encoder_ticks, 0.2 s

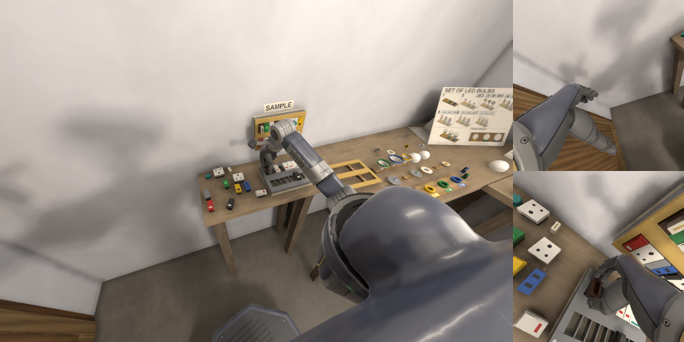R joints 61 56 -57 82 41 -86 17, 532 -404 58, -19 5 -98, 95 -26 -20, 39, tips 15 19 124, 23 73 125, 6 73 125, -10 41 58, -21 40 52. L joints 83 93 -46 114 92 -97 32, 390 321 314, 0 0 -100, -100 0 0, 96, tips 15 12 123, 21 -106 124, 4 -106 125, -13 -107 122, -28 -104 102. Torso joints 522. Base. Head -35 45. Camera 100 -46 586, 58 -40 -70, -57 -82 0
2738,2681,1394,2980,2510,1064,2239,39,15,19,124,23,73,125,6,73,125,-10,41,58,-21,40,52,2992,3111,1525,3344,3091,941,2408,96,15,12,123,21,-106,124,4,-106,125,-13,-107,122,-28,-104,102,522,0,0,2048,1654,2555

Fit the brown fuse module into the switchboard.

2770,2646,1387,3041,2473,1097,2247,25,16,35,122,23,66,124,6,64,122,-11,42,57,-21,41,52,2992,3111,1525,3345,3091,940,2408,96,15,12,123,21,-106,124,4,-106,125,-13,-107,122,-28,-104,102,522,0,0,2048,1655,2555
